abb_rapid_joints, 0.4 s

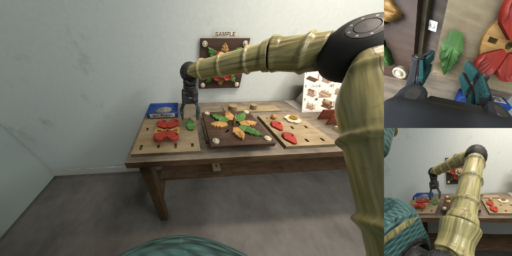R joints 125 1 63 82 -50 -73 46, 721 219 29, 0 0 -100, -35 94 0, 68. Torso joints 414. Camera 133 25 406, 76 24 -60, 30 -96 0
MoveAbsJ [124.9,0.8,62.5,82.0,-49.9,-73.3,45.7], vmax, fine, tool0;
g_MoveTo 67.8;
Set_torso [414.2];

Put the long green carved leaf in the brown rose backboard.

MoveAbsJ [123.9,0.5,61.2,83.1,-50.6,-71.0,45.7], vmax, fine, tool0;
g_MoveTo 61.8;
